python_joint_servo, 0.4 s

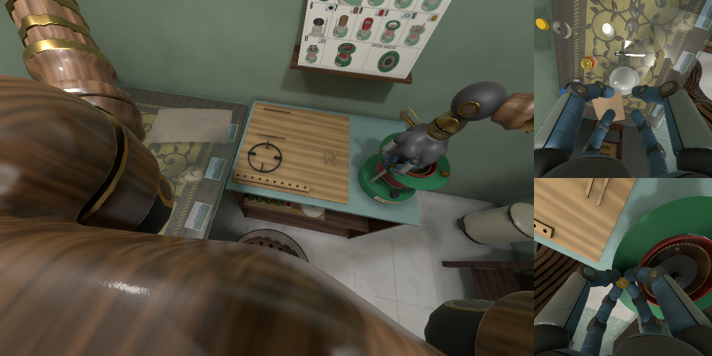R joints 62 103 -104 124 93 -71 156, 558 -288 988, 0 0 -100, -10 -99 0, 18, tips 0 -19 178, 18 -2 178, 3 18 178, -19 5 178. L joints 42 110 79 116 -112 -91 -2, -8 732 1211, 0 1 -100, 93 -37 0, 50, tips 0 35 179, 35 0 178, 0 -34 179, -35 0 179. Torso joints 333. Base. Camera 92 24 1556, 39 16 -91, 37 -93 0
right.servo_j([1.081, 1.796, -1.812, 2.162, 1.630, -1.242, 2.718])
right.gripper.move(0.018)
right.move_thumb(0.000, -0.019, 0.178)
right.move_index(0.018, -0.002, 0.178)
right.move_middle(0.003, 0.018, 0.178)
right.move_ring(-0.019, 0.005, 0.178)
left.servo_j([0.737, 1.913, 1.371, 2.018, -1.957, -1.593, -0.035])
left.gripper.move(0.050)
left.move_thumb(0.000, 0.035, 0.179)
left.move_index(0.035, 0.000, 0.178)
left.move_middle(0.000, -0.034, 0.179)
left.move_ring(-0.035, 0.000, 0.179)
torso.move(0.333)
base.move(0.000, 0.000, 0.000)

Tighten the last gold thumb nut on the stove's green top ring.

right.servo_j([1.080, 1.807, -1.820, 2.164, 1.634, -1.230, 2.892])
right.gripper.move(0.002)
right.move_thumb(0.000, 0.004, 0.163)
right.move_index(-0.016, 0.004, 0.154)
right.move_middle(-0.004, -0.012, 0.157)
right.move_ring(0.015, -0.002, 0.155)
left.servo_j([0.737, 1.912, 1.372, 2.019, -1.956, -1.592, -0.036])
left.move_index(0.035, 0.000, 0.179)
left.move_middle(0.000, -0.035, 0.179)
left.move_ring(-0.034, 0.001, 0.179)
